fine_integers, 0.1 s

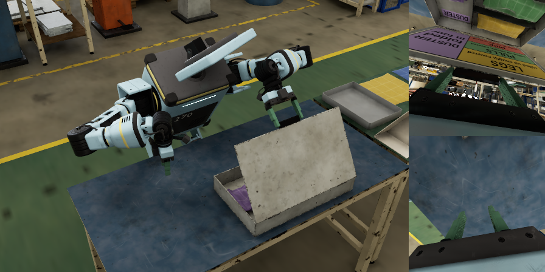R 402 -294 176, 0 0 -100, 97 -25 0, 51. L 588 141 346, 76 -3 -65, 3 100 0, 100. Base. Camera 1538 -818 1272, -68 42 -61, 53 85 -1
40165,-29394,17591,24855,19195,45,5099,58796,14062,34569,320,22798,-202,10000,0,0,0

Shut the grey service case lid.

40189,-29424,17573,24854,19194,43,5099,56333,14099,32530,315,23479,45,8987,-12,-22,0
